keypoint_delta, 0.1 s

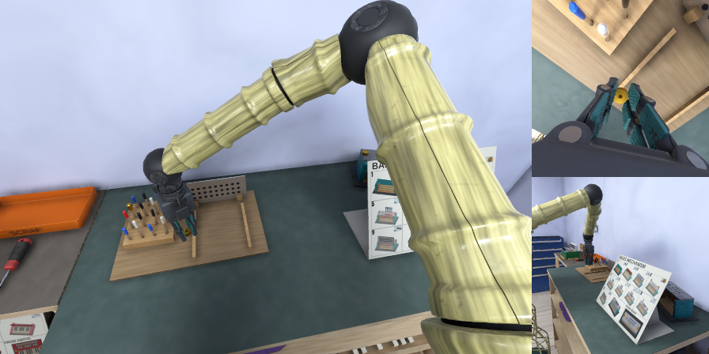R -232 593 456, 1 100 0, 80 -1 59, 20. Base. Head -5 41. Camera 693, 0 65 76, 100 0 0

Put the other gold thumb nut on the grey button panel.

R548496519511499505495499496
